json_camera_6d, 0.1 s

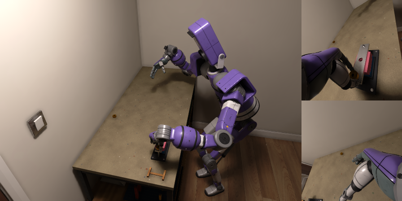R 52 -199 1565, -8 90 -42, -82 19 55, 96, tips 15 -12 123, 21 106 124, 4 106 125, -13 107 122. L 42 263 1195, 4 83 56, 41 49 -76, 17, tips 17 -23 125, 17 -65 126, 6 -45 63, -11 -43 55. Base. Camera 975, -5 -83 -56
{"right": {"position": [0.052, -0.199, 1.565], "rotation": [-0.574, -0.388, -0.722, -0.816, 0.188, 0.547], "gripper": 0.096, "thumb": [0.015, -0.012, 0.123], "index": [0.021, 0.106, 0.124], "middle": [0.004, 0.106, 0.125], "ring": [-0.013, 0.107, 0.122]}, "left": {"position": [0.042, 0.263, 1.195], "rotation": [0.909, -0.265, 0.321, 0.414, 0.494, -0.765], "gripper": 0.017, "thumb": [0.017, -0.023, 0.125], "index": [0.017, -0.065, 0.126], "middle": [0.006, -0.045, 0.063], "ring": [-0.011, -0.043, 0.055]}, "base": [0.000, 0.000, 0.000]}

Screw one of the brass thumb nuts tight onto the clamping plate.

{"right": {"position": [0.052, -0.199, 1.565], "rotation": [-0.574, -0.388, -0.721, -0.815, 0.189, 0.547], "gripper": 0.096, "thumb": [0.015, -0.012, 0.123], "index": [0.021, 0.106, 0.124], "middle": [0.004, 0.106, 0.125], "ring": [-0.013, 0.107, 0.122]}, "left": {"position": [0.036, 0.260, 1.200], "rotation": [0.901, -0.275, 0.334, 0.430, 0.483, -0.763], "gripper": 0.019, "thumb": [0.018, -0.022, 0.124], "index": [0.016, -0.069, 0.126], "middle": [0.006, -0.045, 0.064], "ring": [-0.010, -0.043, 0.056]}, "base": [0.000, 0.000, 0.000]}
